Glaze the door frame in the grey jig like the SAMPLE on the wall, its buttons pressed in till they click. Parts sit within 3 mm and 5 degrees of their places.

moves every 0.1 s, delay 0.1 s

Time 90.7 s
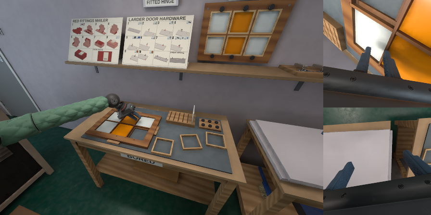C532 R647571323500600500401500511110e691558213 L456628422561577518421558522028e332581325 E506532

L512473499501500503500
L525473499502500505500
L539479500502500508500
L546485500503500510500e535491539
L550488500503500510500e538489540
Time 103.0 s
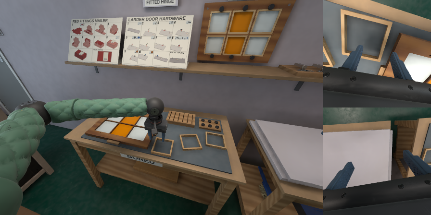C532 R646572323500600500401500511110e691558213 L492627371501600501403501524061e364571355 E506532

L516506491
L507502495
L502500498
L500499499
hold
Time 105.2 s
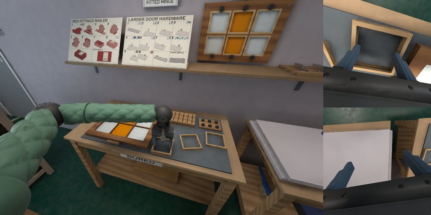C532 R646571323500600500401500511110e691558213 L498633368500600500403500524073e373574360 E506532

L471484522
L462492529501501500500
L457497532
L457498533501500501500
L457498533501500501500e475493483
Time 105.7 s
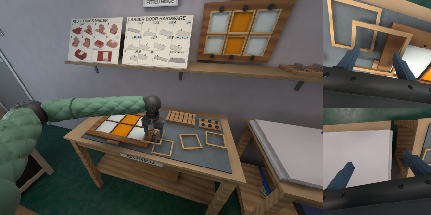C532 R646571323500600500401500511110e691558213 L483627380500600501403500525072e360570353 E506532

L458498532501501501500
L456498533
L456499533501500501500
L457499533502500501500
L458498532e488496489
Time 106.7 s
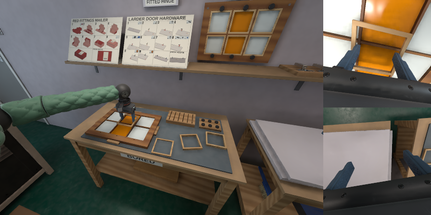C532 R646571323500600500401500511110e691558213 L438626416498600504404497526072e340565336 E506532

L458499532501500501500
L459499531502501501500
L464501527
L473505520
L485509511
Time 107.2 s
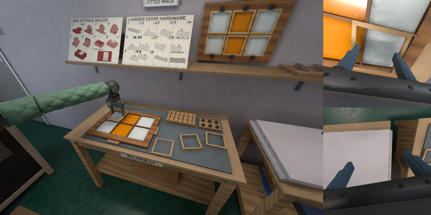C532 R647571323500600500401500511110e691558213 L416627433497600506404495527072e337565333 E506532

L494509504e504502504
hold
hold
L499499499
hold
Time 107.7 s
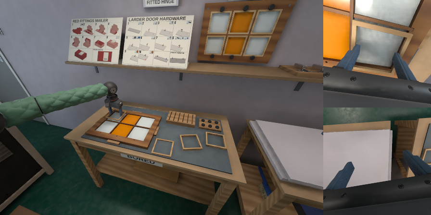C532 R647572323500600500401500511110e691559212 L412630436496600506404495527073e337565333 E506532

L499501499
L499503499501500500500
L499504499
L499504499
L500503497
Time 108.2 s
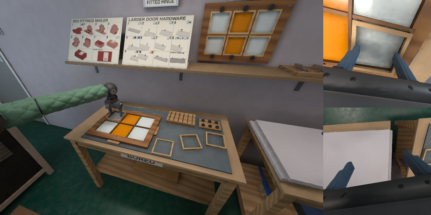C532 R647572323500600500401500511110e691559213 L412632436496600507404495527073e337566333 E506532

L501502496499500499500
L501502497498500498500
L500503498497500498500
L499504499496500498500
L499505500497500498500
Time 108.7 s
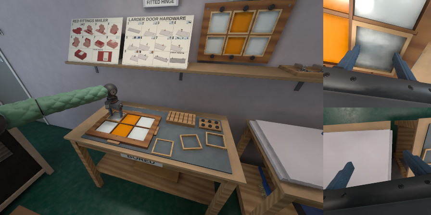C532 R647572323500600500401500511110e691559212 L413634436499600504404498527072e337567333 E506532

L499504500498500499500
hold
hold
L499501499500500500490
L499501499500500500490
L499501499500500500490
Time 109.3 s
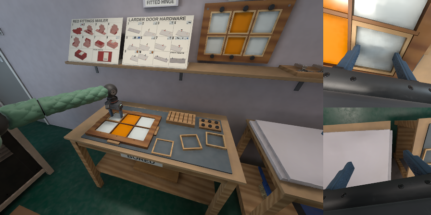C532 R647572323500600500401500511110e691559213 L412635436500600501404500527073e338568334 E506532

hold
L498498500
L499490500
L502481497
L511477489
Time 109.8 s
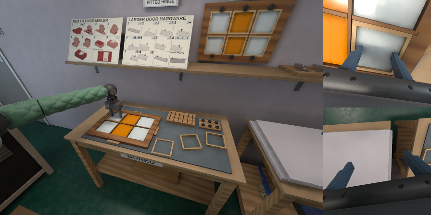C532 R647572323500600500401500511110e691558213 L412634436500600501404500527063e338568334 E506532

L522479481500500500497e503493504
L533488474e505495506
L539496469
L541500467499499500500
L541499467
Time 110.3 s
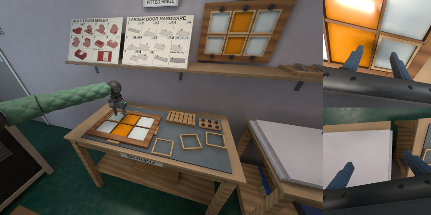C532 R647571323500600500401500511110e691558213 L426626425500600501404499527060e338564334 E506532

L541500466
L542500465e511503511
L541500466500499499500e514503513
L542500467e516502515
L542501466
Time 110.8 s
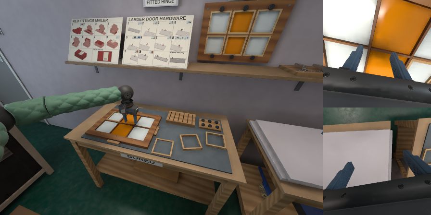C532 R647571323500600500401500511110e691558213 L448627408500600501403499526060e342566339 E506532

L540500467499500500500
L540500467499499500500
L541500467
L540499467e526503520
L540499467
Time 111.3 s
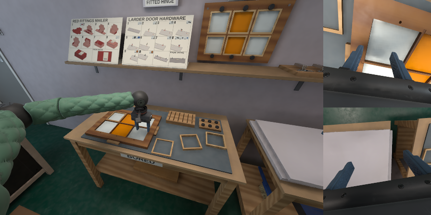C532 R646571323500600500401500511110e691558213 L470627390499600500403499524060e352568347 E506532

L541500466
L539503467
L536506471500499499500
L530508475e527508515
L520507483
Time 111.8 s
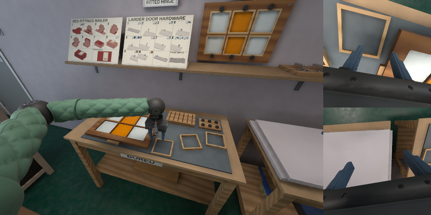C532 R646571323500600500401500511110e691558213 L493629372500600501403500523060e369572358 E506532

L513504489
L505502494499500500500
hold
hold
L500506499
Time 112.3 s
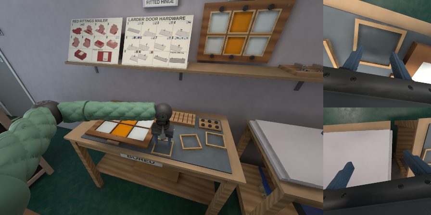C532 R646571323500600500401500511110e691558213 L498632368500600500403500523060e372573360 E506532

L500513498
L500513498
L500509499
L500505499
hold
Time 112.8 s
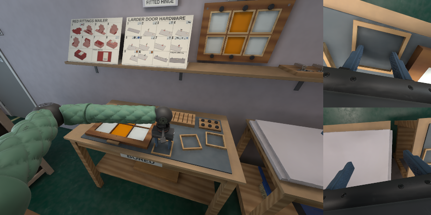C532 R646571323500600500401500511110e691558213 L498637367500600500403500524060e373576360 E506532

hold
L499498499501500499516
hold
hold
hold
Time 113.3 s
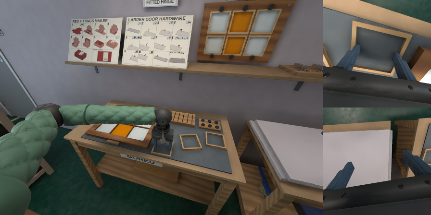C532 R646571323500600500401500511110e691558213 L498637367500600500403500523073e372577359 E506532

L499498500
L499489499499500501500
L497480500
L488474504
L475474510
L461482516501501500500e468486483
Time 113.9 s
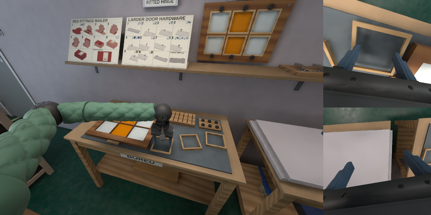C532 R646572323500600500401500511110e691558213 L496631368499600500403500524072e371573359 E506532

L451493520e462489477
L447498522501500501500
L446499523501500501500
L446499522501501501500
L446499522e466496471
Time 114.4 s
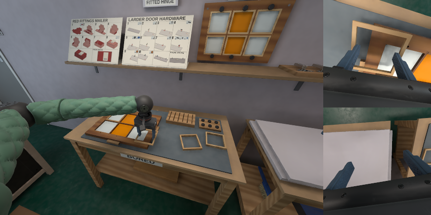C532 R646571323500600500401500511110e691558213 L472627379499600501403499524072e351568346 E506532

L447498522502500501500e469493472
L447498522502500501500e473495473
L447499522501501501500e474496473
L447499522501501501500e478497475
L448498522e481497477
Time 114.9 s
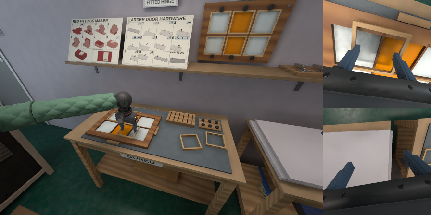C532 R646571323500600500401500511110e691558213 L444627391498600503403497526072e334565330 E506532

L447498522502500501500e482498477
L448499521e484497479
L447499521501501501500
L453499520
L460502517501500500500
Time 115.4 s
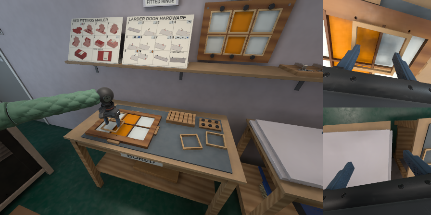C532 R647571323500600500401500511110e691558213 L414625404497600505404495527072e323562315 E506532

L474508511
L488510504501500501500
L495507501
hold
L500499499
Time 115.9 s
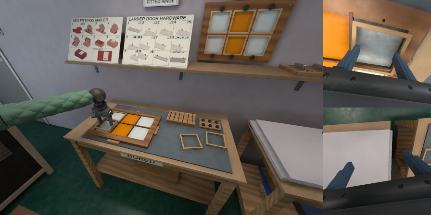C532 R647571323500600500401500511110e691558213 L404629409496600506404495527072e321563313 E506532

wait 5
L500499499
hold
hold
hold
L500500500
L500502500500500499500
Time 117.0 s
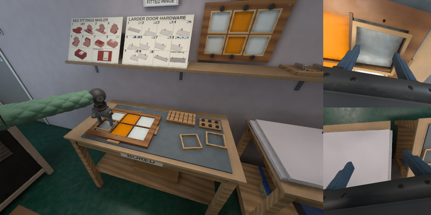C532 R647571323500600500401500511110e691558213 L404629409496600506404494527072e321563313 E506532

L500504499
L500503497
L501502496499500499500
L501502497498500499500
L500504499497500498500
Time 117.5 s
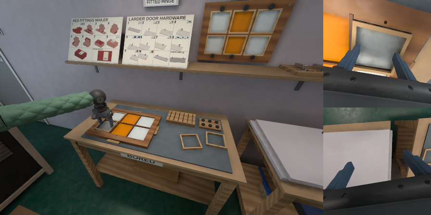C532 R647571323500600500401500511110e691558213 L405631408498600505404496527072e321564313 E506532

L500505500496500498500
L500505500496500498500
L499503500
L499502500
hold
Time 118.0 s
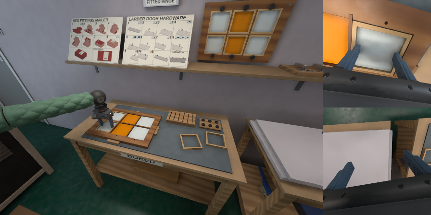C532 R647571323500600500401500511110e691558213 L405634408500600500404500527072e322565314 E506532

hold
L499500500500500500490
L500500500500500500490
L500500500500500500490e502499503
L499500500500500500490e502499503
L499498499e501498502
